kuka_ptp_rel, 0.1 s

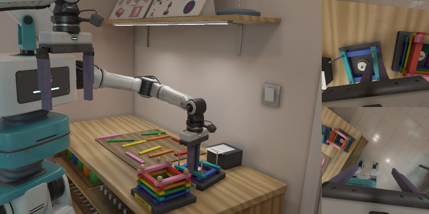R joints 137 31 -99 101 -47 98 -110, 356 -110 406, 0 0 -100, 0 -100 0, 128. L joints 66 60 -74 85 -101 85 11, 492 395 55, 0 0 -100, -22 -98 0, 17. Torso joints 384. Base. Camera 925 -667 572, -47 85 -23, 87 49 3

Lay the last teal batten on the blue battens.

R: PTP_REL {A1 0.03, A2 0.06, A3 0.02, A4 0.07, A5 0.01, A6 0.00, A7 0.02}
L: PTP_REL {A1 0.01, A2 0.04, A3 0.01, A4 0.10, A5 -0.01, A6 0.02, A7 0.06}
L: GRIP(27.0)
